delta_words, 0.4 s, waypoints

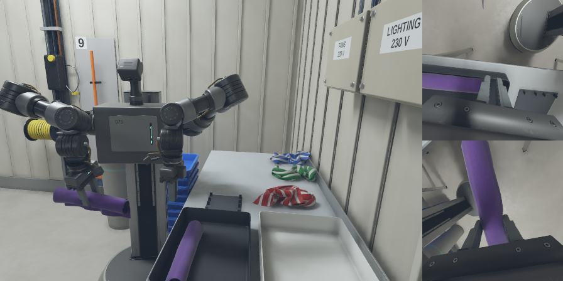R -409 430 852, 6 97 25, -24 26 -94, 44. L -127 430 865, 0 100 0, 25 0 97, 13. Base. Camera 558, 0 25 97, 100 -1 0

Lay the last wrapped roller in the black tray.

R up 1 tipaway 0 close 6 L right 0 tipaway 0 B500500521
